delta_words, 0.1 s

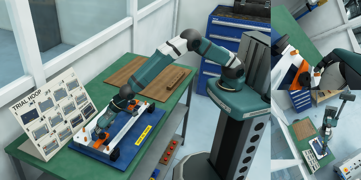R -153 825 889, -27 93 25, -68 0 -74, 28, tips 15 17 124, 15 76 126, 6 43 74. Base. Camera 1746, 0 55 83, 100 -1 0

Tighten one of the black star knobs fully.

R down 7 tipaway 0 close 1t500500500i500500500m500500500 B500500500
